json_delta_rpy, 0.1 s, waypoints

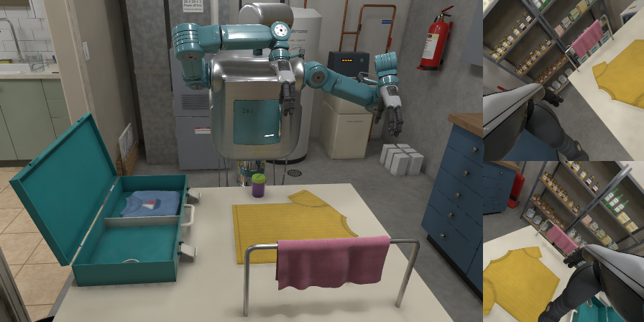R 407 42 1183, 0 0 -100, 100 0 0, 96, tips 15 -12 123, 21 106 124, 4 106 125. L 375 409 1092, 0 0 -100, -100 0 0, 96, tips 15 12 123, 21 -106 124, 4 -106 125. Base. Camera 1374 -194 1477, -89 9 -45, 10 100 1

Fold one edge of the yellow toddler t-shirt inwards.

{"right": {"position": {"x": 0.2, "y": -0.6, "z": 0.1}, "rotation": {"roll": 0.0, "pitch": 0.1, "yaw": 0.0}}, "left": {"position": {"x": 0.1, "y": -0.5, "z": 0.3}, "rotation": {"roll": 0.0, "pitch": 0.1, "yaw": 0.0}}, "base": {"forward": 39.1, "left": 0.2, "turn_left": -0.9}}
